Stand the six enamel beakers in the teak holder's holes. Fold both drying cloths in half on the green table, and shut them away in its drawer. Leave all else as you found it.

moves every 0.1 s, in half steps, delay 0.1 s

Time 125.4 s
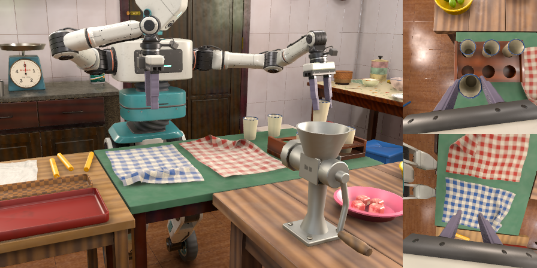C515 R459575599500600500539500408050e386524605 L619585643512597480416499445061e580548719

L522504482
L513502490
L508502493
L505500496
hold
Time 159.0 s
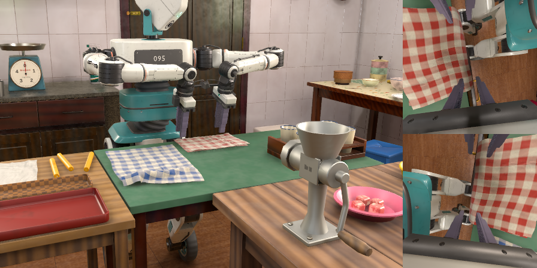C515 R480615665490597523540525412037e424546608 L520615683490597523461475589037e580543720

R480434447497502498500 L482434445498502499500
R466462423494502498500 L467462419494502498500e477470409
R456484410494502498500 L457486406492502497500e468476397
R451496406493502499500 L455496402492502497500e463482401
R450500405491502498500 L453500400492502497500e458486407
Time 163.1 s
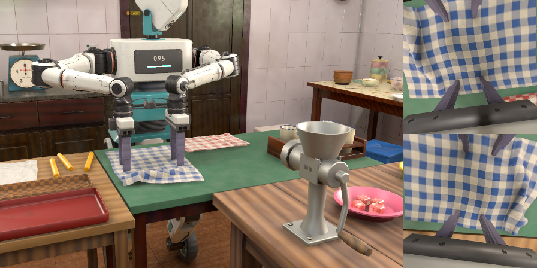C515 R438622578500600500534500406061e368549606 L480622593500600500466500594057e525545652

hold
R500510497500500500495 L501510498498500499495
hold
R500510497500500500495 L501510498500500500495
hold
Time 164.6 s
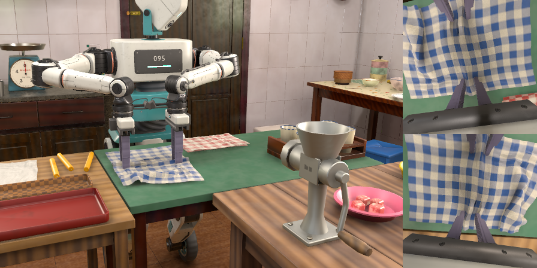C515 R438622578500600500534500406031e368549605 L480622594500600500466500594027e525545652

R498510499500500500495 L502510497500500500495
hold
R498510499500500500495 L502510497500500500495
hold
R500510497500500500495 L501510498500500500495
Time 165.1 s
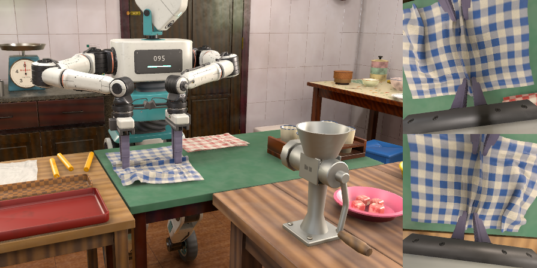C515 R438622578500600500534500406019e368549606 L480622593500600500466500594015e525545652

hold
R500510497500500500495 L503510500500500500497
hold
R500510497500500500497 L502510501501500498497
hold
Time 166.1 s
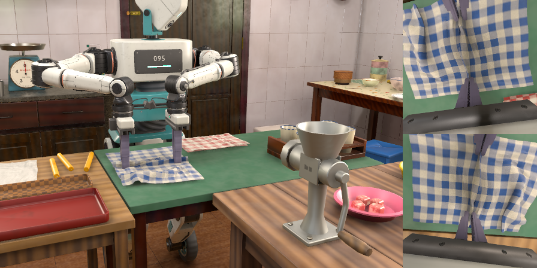C515 R438622578500600500534500406009e368549606 L480622593500600499466501594003e525545652

hold
hold
hold
R499512494500500500497
hold
hold
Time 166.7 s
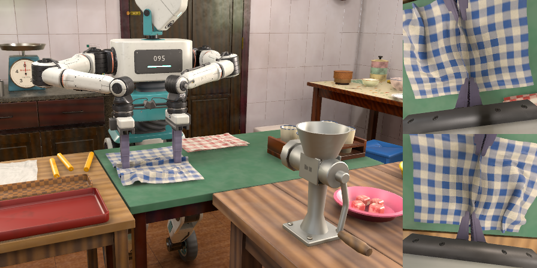C515 R438622579500600500534500406006e368549605 L480622593500600499466501594003e526545652

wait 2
R500490497500500500505 L502490504
R499466502 L501464508503498500500
R499436507500498500505 L500432513e509456505
R501412511500496500505 L498410516500496500500
R503404512 L499404517
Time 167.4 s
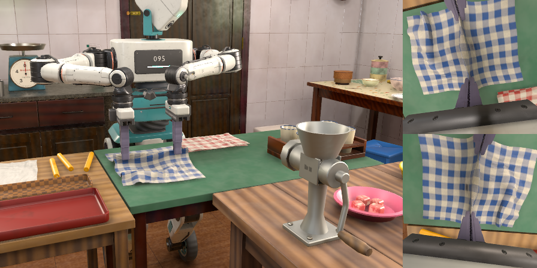C515 R438612579500600500535500406003e367546606 L480612595500600499465501594003e527541653

R502406514500498500500 L501406518501496498500
R502406514500496500500e506454502 L498406519
R503406515 L497406520502496501500
R502406517502496501500 L498408522502496501500e502450514
R502410517502496501500 L498412522500496500500e499448514
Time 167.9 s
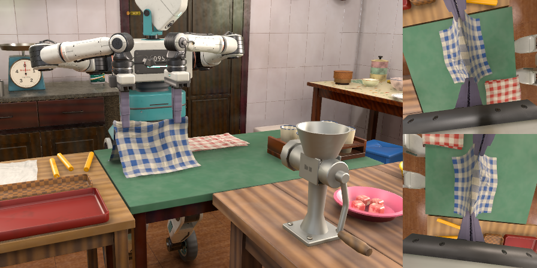C515 R439586583501600500537500407003e368534606 L480586600500600499461501592003e529527656

R502428514500496500500e511458506 L498426519e496460512
R503448510e505458509 L499446514501498498500e495474509
R502468507499498502500e504468508 L501468508e496484505
R500482503e501480506 L499484504500498500500
Re499488504 L499494502
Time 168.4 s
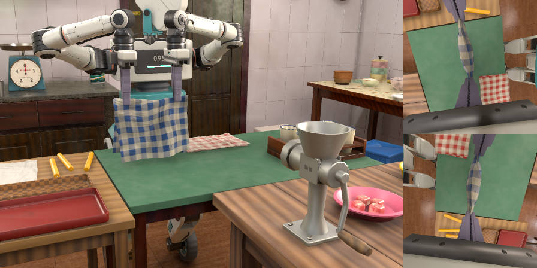C515 R439570587500600499540500408003e370524608 L479570604501600500460501592003e529517659

R500498500
hold
hold
hold
hold
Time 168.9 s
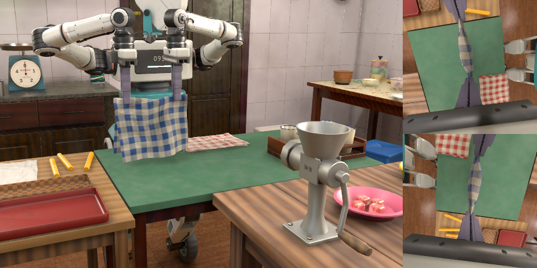C515 R439570587500600500540500408003e370522609 L479570604501600500459501591003e529517659

hold
hold
hold
hold
hold
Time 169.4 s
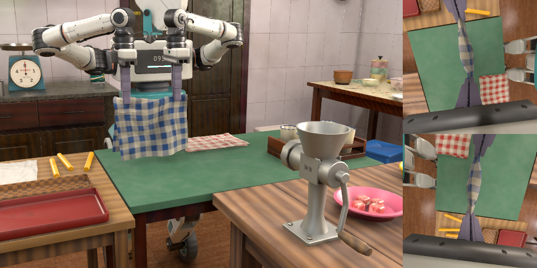C515 R439570587500600500540500408003e370522609 L479570604501600499459501591003e529517659

hold
hold
hold
hold
hold
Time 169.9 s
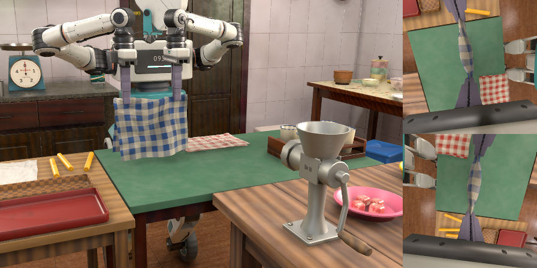C515 R439570587500600500540500408003e370522609 L479570604501600499459501591003e529517659

hold
hold
hold
R495518509 L495518509
R491540521501498498500 L491538521502500501500
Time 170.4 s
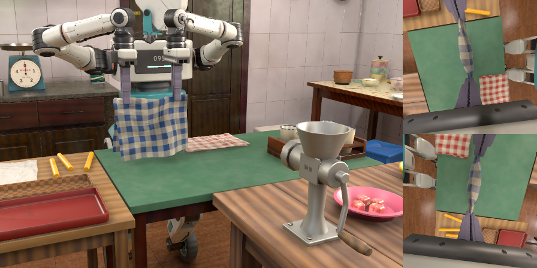C515 R439570587500600499540500408003e370522609 L479570605501600499459501591003e529517659

R484556533503498500500 L486556535503500502500
R481564544506500502500 L481564544505500504500
R477566553508500503500 L478566551508500503500e520526500
R476562557510500503500 L476564557510500503500e516524499
R475560559512500504500 L473560560512500504500e514528498
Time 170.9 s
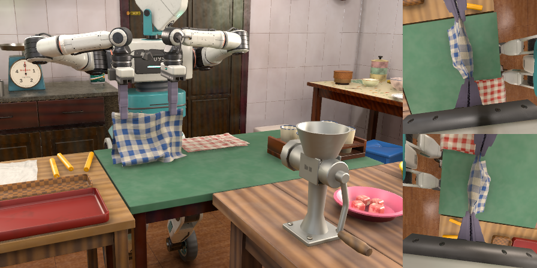C515 R434586598498600503541504409003e363529609 L474586616499600504459496591003e534524659

R473560560512500504500 L473560560511500506500
R473560560509500505500 L475560559509500505500
R475560559509500505500 L475560559509500505500
R475560559512500504500 L475560559511500506500
R475558559512500504500 L475558559511500506500
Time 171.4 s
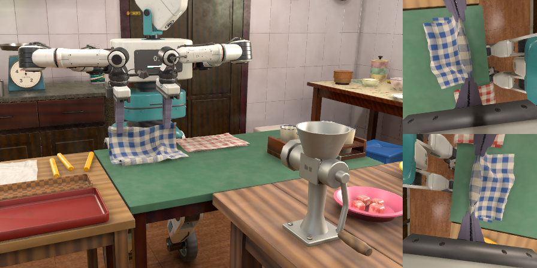C515 R427603614494599513540514410003e356536611 L467603632494599513460486590003e538532658

R473552558509500505500 L473552558510500503500e496526495
R474546556508500503500 L473546558509500502500
R476538554508500503500 L474538556508500503500
R477530553508500503500 L478530551506500505500
R480522548506500502500 L482522547505500504500
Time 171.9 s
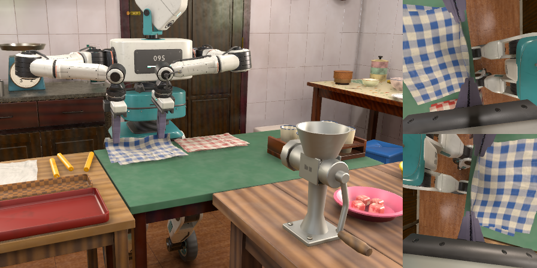C515 R420616630491597521540523411003e352543613 L460616648491597521460478589003e537540657

R482516539504500501500e488504509 L482516539506500502500
R486510527504500501500e496500505 L488512529
R493506515503500502534 L492506517502500501534
R498504506502500501500 L498502506
hold
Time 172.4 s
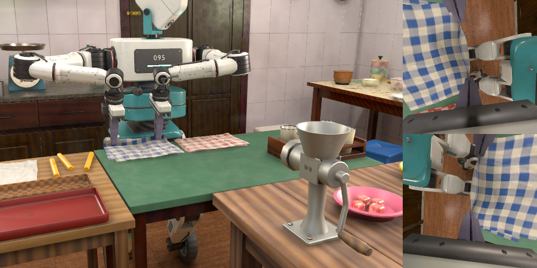C515 R416619638489597524539526412003e349544615 L457619656489597523461475588003e536544657

R500500500 L500500500
hold
hold
R500498500 L501498498
R501484496 L502484494
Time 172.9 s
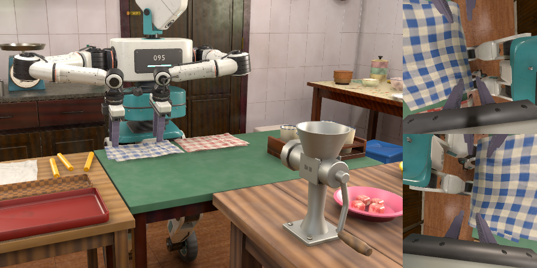C515 R416619638489596524539526412037e349544615 L457619656489597523461474588037e536544657

R505468491 L505468491
R508450483 L507450485
R509438482 L508438481
R508440483 L508440481
R505452486 L507452488e498472503
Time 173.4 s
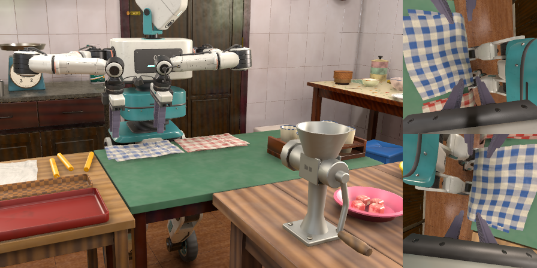C515 R418607634490597524539526412037e350540614 L458607652489597523461474588037e537539657

R505468491e503482500 L505468491e502478504
R502480494 L502480494
R501490496 L502490497
R502494497 L502494497
hold
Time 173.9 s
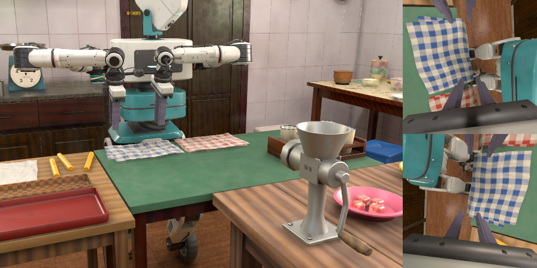C515 R419601632490596524539526412037e351537614 L459600650489597523461474588037e538534658

hold
hold
R499512484496512499516
R500522467488526499500
R500530454484536498500
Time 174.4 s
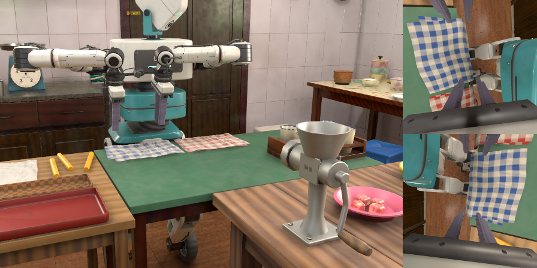C515 R419602630491597522534524409037e350537614 L459600650489597523461474588037e538534658

R502532448484542498500
R502534446481544498500
R500536447481544498500
R501536453484538498500
R501536460486532499500
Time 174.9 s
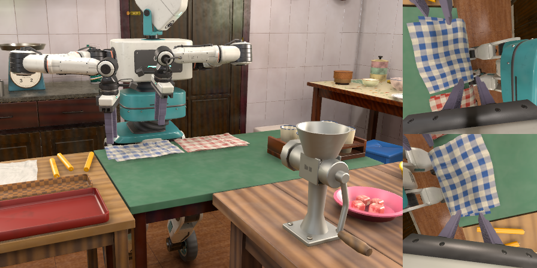C515 R419611616499600509496508400053e346540617 L459600650489597523461474588037e538534658

R499536472490522500500
R499534484494512498500
R501532493
R500530500e507502498
R502522501e508500496
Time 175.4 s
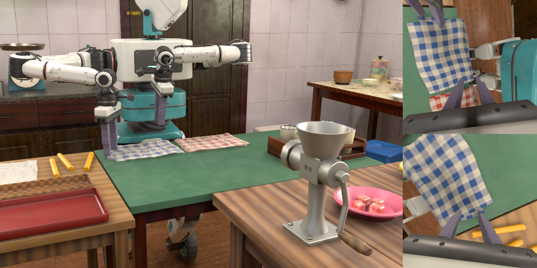C515 R419621611501600502481502402053e345544618 L459600650489597523461474588037e538534658

R500514500500500500504
hold
R500508500500498500508 L498502499
R499508502500492500500
R496508505500486500512
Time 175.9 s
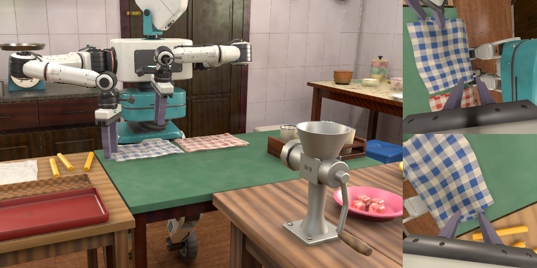C515 R419622611500600501482501402060e345543618 L459600650489597523461474588037e538534658

R494508508502484501500
R493508509502482501505
R491508511502482501500
R491508511502484501505
R491508511502486501500
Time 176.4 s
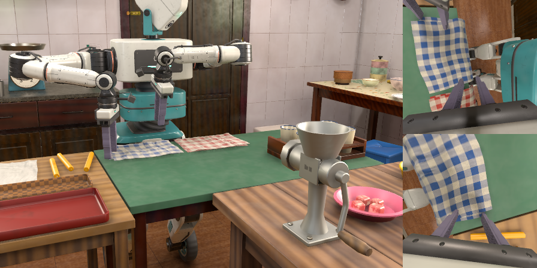C515 R419622612501600501497501400075e344544618 L459600650489597523461474588037e538534658

R491508511502486501500
R490508510502486501500
R490508510500488503500
R491508508500492503500
R494506508
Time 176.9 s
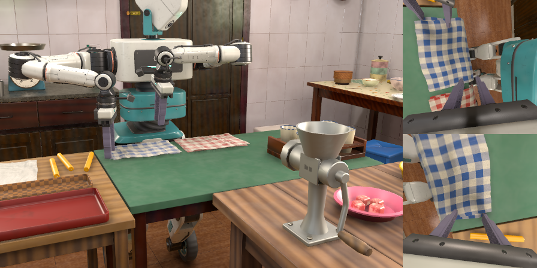C515 R418622613500600501507501400075e343544619 L459600650489597523461474588037e538534658

R494490505
R495472506502498501500
R499454507503496500500
R503444515506490502461
R506444535515478504500
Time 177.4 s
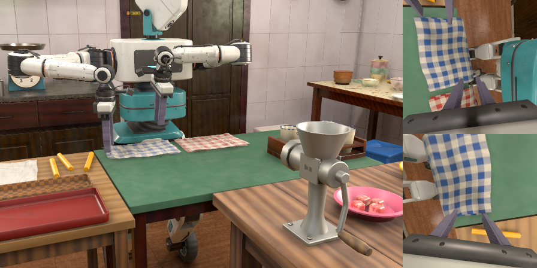C515 R417615615500600503510503401075e342542620 L459600650489597523461474588037e538534658

R508446552522470507500
R507452553524468506500e533476480
R508462549522470504500
R505474536516480505500
R503484522510488503500
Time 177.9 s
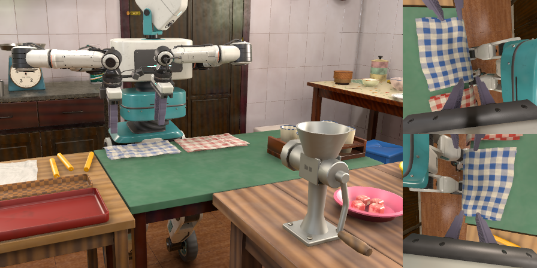C515 R419602627492598520535522409036e348537616 L459600650489597523461474588037e538534658

R501490511506492502500
R501494506
R500498503
R499500502501500498500
hold
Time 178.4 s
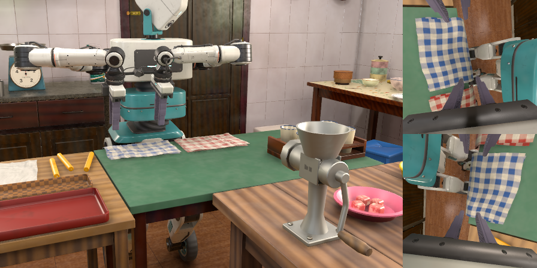C515 R419600630490597523539525411036e351536614 L459600650489597523461474588037e538534658

hold
hold
B495500502
B485500505
B474500509
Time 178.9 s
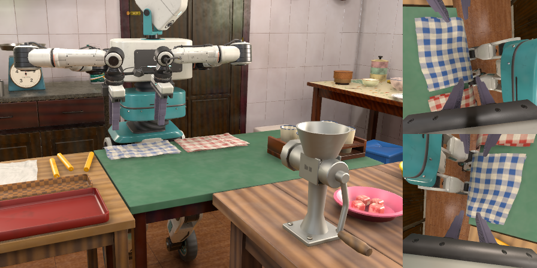C515 R419600631490597524539526412036e351536615 L459600651489597524460474588037e537534659

B465500512
B457499516
B449499519
B442499521
R502500501 B438499522
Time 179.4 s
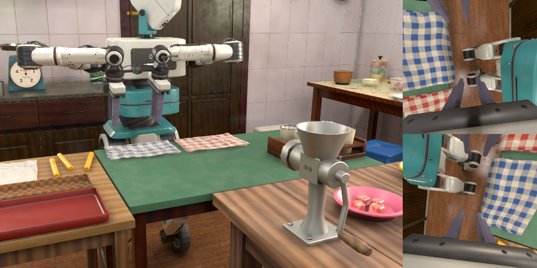C515 R414600650489597523544526414036e347536629 L453600673488597523455474586037e532534682

B435498523
B433498524
B433499524
B436499524
B439499522
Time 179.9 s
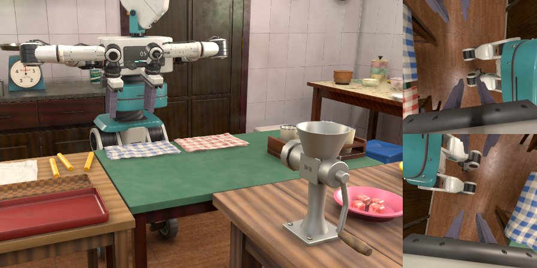C515 R405600681487597522552526418036e340536653 L441600707486597521448474581037e519534723

L501500498 B444499520
B450499518
R498500499 B457499516
B466499513
B476500509
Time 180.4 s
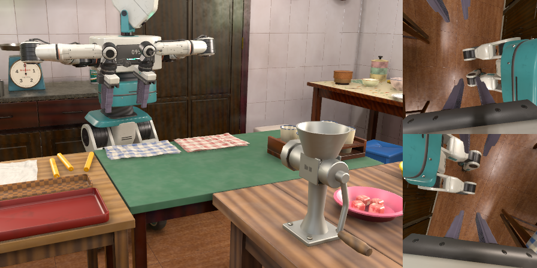C515 R395600703485597521558525422036e332536672 L430600732484597520442475577037e505534755

B486500505
hold
hold
hold
hold
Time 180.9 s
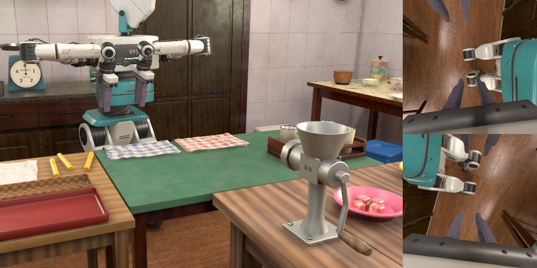C515 R393600707485597521559526423036e330536676 L427600736484597520441474577037e502534763

hold
L521502496497502498495
L546504490494504495500
L572506482489504494500
L592508480486506492500
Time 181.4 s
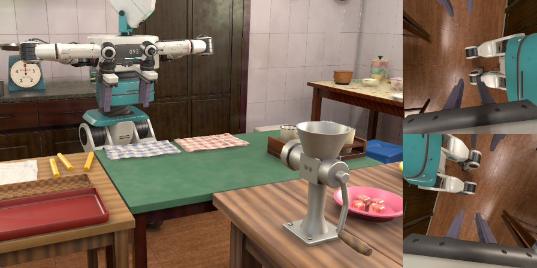C515 R393600707485597521559526423036e330536676 L434601735487598517442478579031e504534765

L603510478486508492495
L605508475485508491500e544498554
L605508475485506491496e541496557
L605508475485506491500e535498555
L607510477486508489500
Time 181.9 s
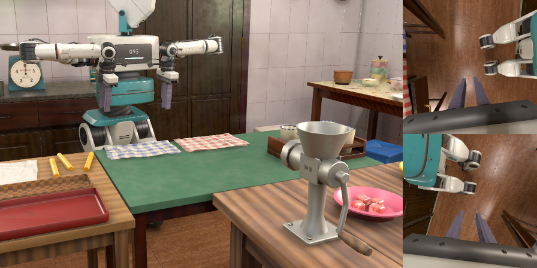C515 R393600707485597521559526423036e330536676 L462603729495600504446494584023e516534779

L605508475484508488500
L605508475483508489500
L605508475485506491500
L605508475485506491500
L605508475483508489500e516506545
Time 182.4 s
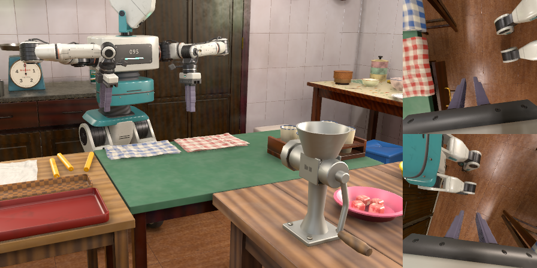C515 R393600707485597521559526423036e330536676 L491606722504599489452511587023e524536794

L604510477483508489500e514506547
L602516476485506491500e512514540
L597530476486504492500e510524530
L590544476486504492500e508528526
L580562479486504492500e505534519
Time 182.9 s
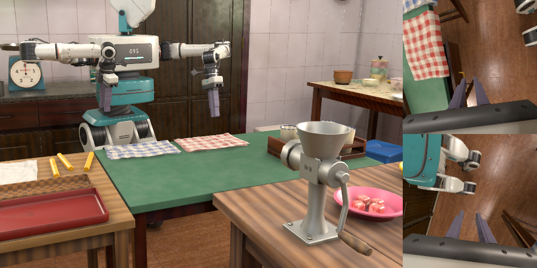C515 R393600707485597521559526423036e330536676 L519611715511596475459527587023e528540805

L568574482488502493500e503532510
L549574485491500495500
L534560489492500497500
L522542492
L514526495
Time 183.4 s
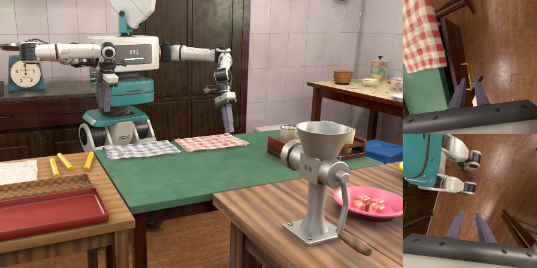C515 R393600707485597521559525423036e330536676 L534629711514593467462536585023e528549807

L507514498498500499500
L503508500
hold
hold
hold
L503516492
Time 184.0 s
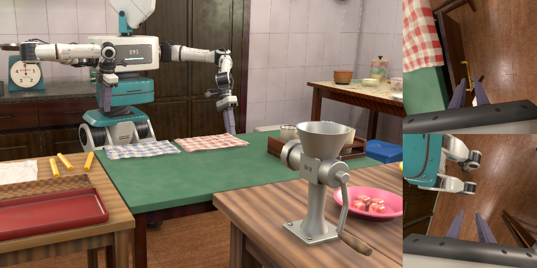C515 R393600707485597521559526423036e330536676 L536632711515593466463537585023e528551807

L507532485
L506544482
L506544482
L507540485
L505532486
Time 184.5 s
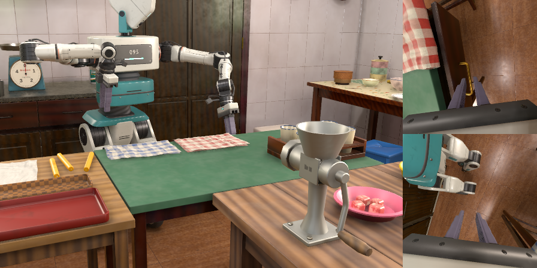C515 R393600707485597521559526423036e330536676 L537640707515593466462537585023e527555802

L502522491
L504514495
L501506498
hold
L500500500500500500478
